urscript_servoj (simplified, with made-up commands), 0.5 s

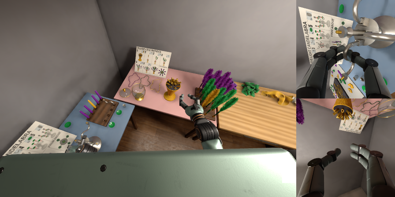R joints -36 12 136 0 -24 -90, 451 -242 1177, 97 8 -25, -12 98 -17, 23, tips 0 -20 145, 12 20 147, -12 20 147. L joints -47 19 121 -36 -78 107, 195 468 977, 14 73 -67, -5 -67 -74, 3, tips 0 10 145, 12 -9 146, -12 -10 146. Torso joints 935. Base. Camera 121 0 1683, 54 -1 -84, -2 -100 0
right: servoj([-0.6248, 0.2061, 2.3741, 0.0044, -0.4233, -1.5769])
right: rq_move(208)
right: set_thumb([0.000, -0.020, 0.145])
right: set_index([0.012, 0.020, 0.147])
right: set_middle([-0.012, 0.020, 0.147])
left: servoj([-0.8118, 0.3237, 2.1083, -0.6350, -1.3591, 1.8619])
left: rq_move(249)
left: set_thumb([0.000, 0.010, 0.145])
left: set_index([0.012, -0.009, 0.146])
left: set_middle([-0.012, -0.010, 0.146])
set_torso([0.935])
set_base([0.000, 0.000, 0.0000])

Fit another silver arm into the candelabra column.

right: servoj([-0.6250, 0.2079, 2.3737, 0.0030, -0.4229, -1.5738])
right: rq_move(207)
right: set_thumb([0.000, -0.021, 0.145])
left: servoj([-0.8340, 0.3795, 2.2177, -0.5926, -1.4721, 1.8196])
left: rq_move(255)
left: set_thumb([0.000, -0.007, 0.136])
left: set_index([0.012, 0.002, 0.141])
left: set_middle([-0.012, 0.004, 0.140])
set_base([0.000, 0.000, -0.0001])
